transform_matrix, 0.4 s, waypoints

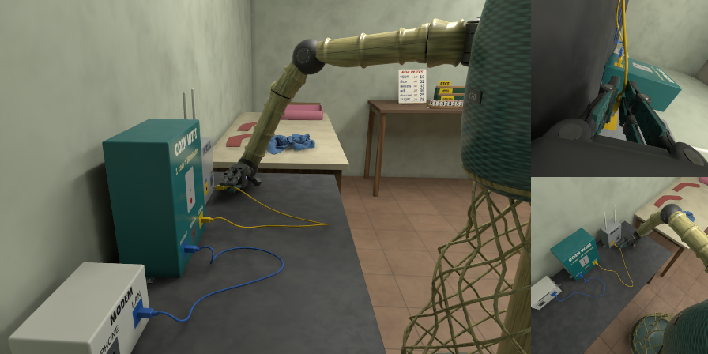R 804 -330 53, 22 97 1, -1 -1 100, 12. Base. Camera 661 871 502, 1 -95 -33, -100 -1 0
matrix: -0.975 -0.009 0.223 0.804 0.223 -0.008 0.975 -0.330 -0.007 1.000 0.010 0.053; gripper: 0.012
base: 0.000 0.000 0.000

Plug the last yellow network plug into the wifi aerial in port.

matrix: -0.973 -0.007 0.230 0.805 0.230 -0.006 0.973 -0.329 -0.006 1.000 0.008 0.053; gripper: 0.000
base: 0.000 0.000 0.001
